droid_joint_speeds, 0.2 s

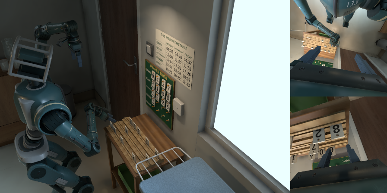R joints 29 6 -64 105 -12 -93 65, 457 20 780, 71 -2 -70, 3 100 0, 48. L joints 158 18 -104 86 -27 104 -112, 285 47 1265, 0 0 -100, 0 100 0, 110. Torso joints 331. Camera -59 -1370 1930, 41 73 -55, 86 -50 -2

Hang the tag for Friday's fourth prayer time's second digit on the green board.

[-0.15, -0.02, -0.18, 0.03, -0.18, -0.02, 0.15, 0.56, 0.00, 0.00, 0.00, 0.01, 0.00, 0.00, 0.00, 0.00, 0.001]
